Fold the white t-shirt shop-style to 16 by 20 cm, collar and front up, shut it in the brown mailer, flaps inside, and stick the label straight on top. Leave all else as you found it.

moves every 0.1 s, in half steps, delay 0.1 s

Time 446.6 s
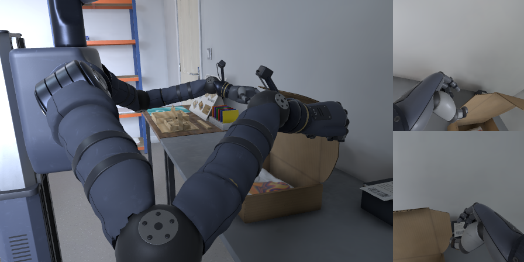C515 R572545415530563572595471486024t515520624i515574625m507544574r490540566l479539560e490550322 L556546530532534412406500465026t515482624i515425626m506457575r490460566l479461560e438547566

R511504490509506527500
R511502490509504527500
R511502490508504524500 L500500500500498500500t500499500
R513504491509502523500
R518504497512492515500
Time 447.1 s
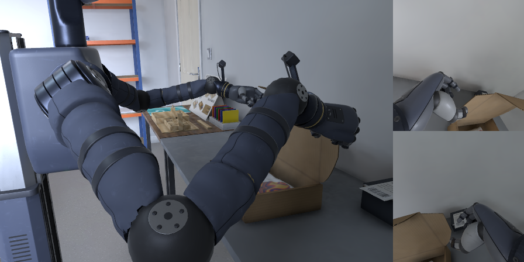C515 R575546413518562576598496480024t515520624i515574625m507544574r490540566l479539560e494548324 L556546531533534412406500465026t515481624i515425626m506457575r490460566l479461560e438547566

R525504502516482505500 L501502498
R529504502517478499500
R531504503517478499500 L501500498
R530502505519480500500 L503500499
R530502505519480500500 L503500499
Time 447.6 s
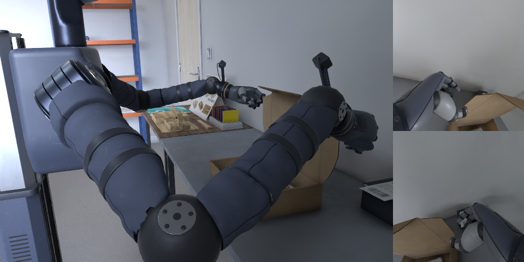C515 R581546414501550587600503497024t515520624i515574625m507544574r490540566l479539560e496551328 L556546530533534412406500465025t515481624i515425626m506457575r490460566l479461560e439547566

R530504505517478499500
R530504505517478499500 L501500498
R524502503515482498500 Li500501500
R517502504510488499500
R508502503506494499500
